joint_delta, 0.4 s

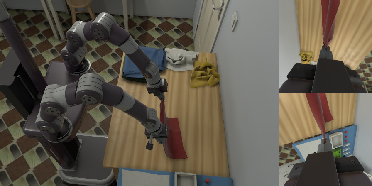R joints -4 24 26 90 -2 23 -85, 537 -163 1072, 30 0 -95, 95 0 30, 5. L joints -17 25 20 93 -13 26 -61, 524 68 1090, 31 1 -95, -95 -1 -31, 3. Torso joints 826. Base. Camera 490 -632 2140, -7 56 -83, 99 11 -1

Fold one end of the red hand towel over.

R501501524537516512486502 L492498526547553497467499 B500500500
